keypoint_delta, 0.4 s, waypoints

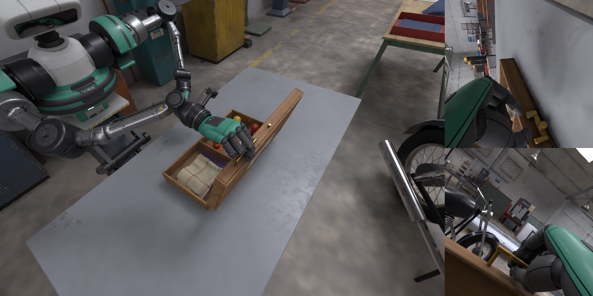R 44 403 327, 52 77 -38, 62 -64 -45, 0, tips 15 43 124, 24 52 125, 6 51 125, -10 40 65, -21 39 59. L -157 609 691, 61 67 -43, 59 -1 81, 10, tips 15 -28 123, 16 -64 124, 6 -43 73, -10 -40 65, -21 -39 59. Base. Camera 681, -4 75 66, 100 5 0

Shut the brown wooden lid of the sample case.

R499500501497502501503496497t502519491i497490496m499490495r500500496l501500496 L500500500503499503498500496t500502501i499497501m500500501r500500501l500501500 B500500500
